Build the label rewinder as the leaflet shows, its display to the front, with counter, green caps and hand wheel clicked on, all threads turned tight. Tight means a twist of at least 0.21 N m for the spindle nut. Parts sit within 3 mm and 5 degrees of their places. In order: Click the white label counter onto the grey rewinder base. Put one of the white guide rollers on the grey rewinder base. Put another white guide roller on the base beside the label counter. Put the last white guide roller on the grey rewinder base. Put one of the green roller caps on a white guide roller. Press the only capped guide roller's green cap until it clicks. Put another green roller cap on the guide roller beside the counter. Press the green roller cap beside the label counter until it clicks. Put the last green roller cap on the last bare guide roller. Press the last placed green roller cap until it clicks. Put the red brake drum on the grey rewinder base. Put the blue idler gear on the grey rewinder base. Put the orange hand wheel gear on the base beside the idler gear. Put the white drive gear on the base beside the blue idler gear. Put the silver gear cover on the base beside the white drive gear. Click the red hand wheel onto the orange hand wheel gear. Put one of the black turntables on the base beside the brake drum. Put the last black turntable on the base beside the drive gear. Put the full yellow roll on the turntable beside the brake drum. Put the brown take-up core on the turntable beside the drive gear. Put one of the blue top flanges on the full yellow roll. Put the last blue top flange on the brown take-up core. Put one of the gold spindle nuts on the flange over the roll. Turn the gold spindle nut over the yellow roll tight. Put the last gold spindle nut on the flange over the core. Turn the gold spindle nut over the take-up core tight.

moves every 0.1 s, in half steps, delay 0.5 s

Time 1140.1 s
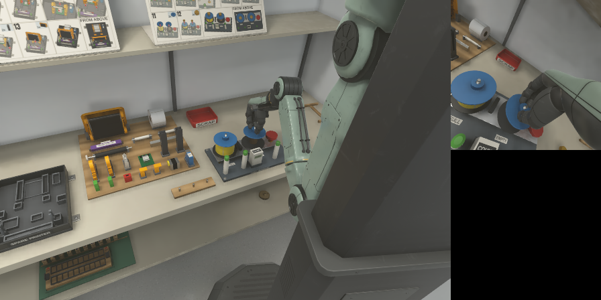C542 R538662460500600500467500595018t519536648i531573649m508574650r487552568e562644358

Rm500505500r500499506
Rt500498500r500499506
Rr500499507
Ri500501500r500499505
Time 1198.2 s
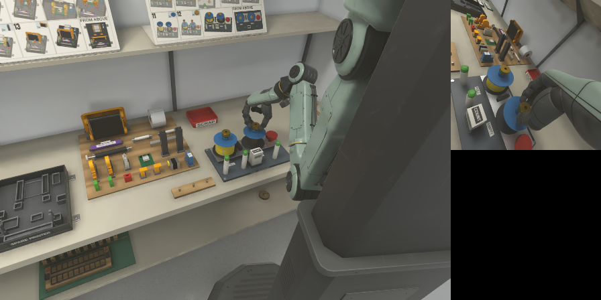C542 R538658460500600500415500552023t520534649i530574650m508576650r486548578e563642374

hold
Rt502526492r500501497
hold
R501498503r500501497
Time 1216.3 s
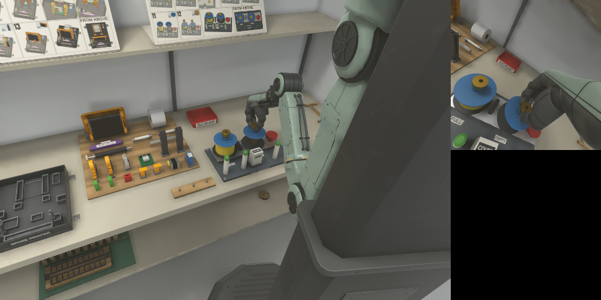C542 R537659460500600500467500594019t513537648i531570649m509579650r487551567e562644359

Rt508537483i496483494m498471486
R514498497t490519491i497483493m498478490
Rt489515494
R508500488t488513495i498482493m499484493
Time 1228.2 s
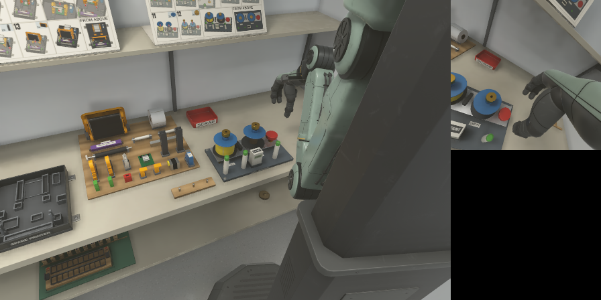C542 R560638462500600500476500597072t519511649i531602650m508602650r487548580e564642375

hold
hold
hold
hold
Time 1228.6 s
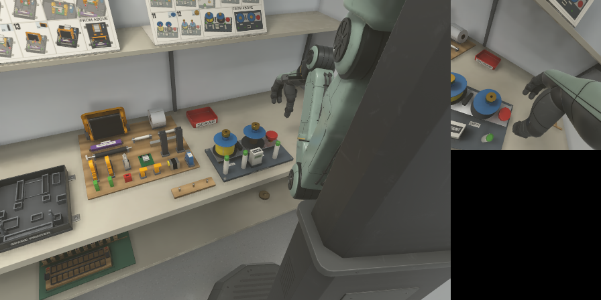C542 R560638462500600500476500597072t519511649i531602650m508602650r487548580e564642375

done
